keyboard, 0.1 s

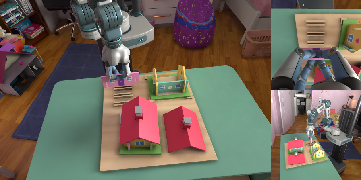R -94 522 523, 1 100 0, 76 -1 -65, 7, tips 0 -12 157, 13 0 156, 0 14 157, -14 0 156. Camera 683, -4 77 64, 100 5 0

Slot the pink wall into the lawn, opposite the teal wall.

> d4 r15 w1 l1 x7 thumb 0 1 -1
